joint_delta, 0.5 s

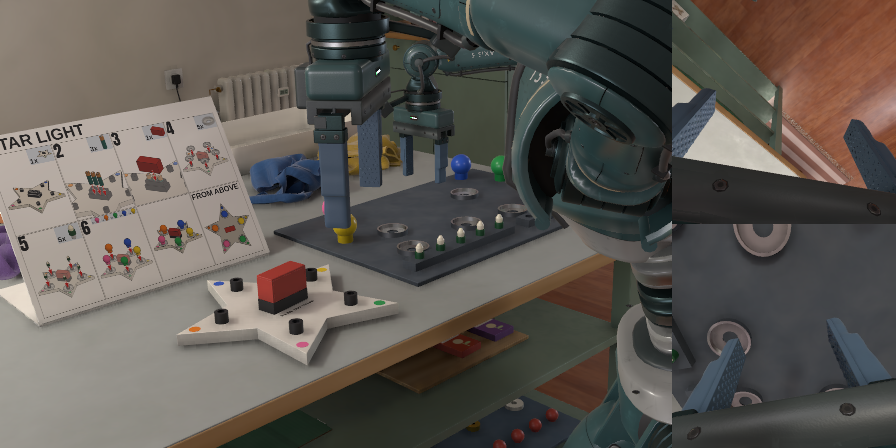R joints 63 92 -69 94 -89 84 -55, 362 -546 102, 0 1 -100, 84 -54 0, 70. L joints 10 114 23 127 -50 100 -137, 269 318 329, 0 0 -100, 0 100 0, 110. Torso joints 414. Base. Camera 71 1070 562, 26 -91 -32, -96 -26 -5

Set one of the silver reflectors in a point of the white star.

R473515504275537491278500 L499500500500500500500500 B500500500
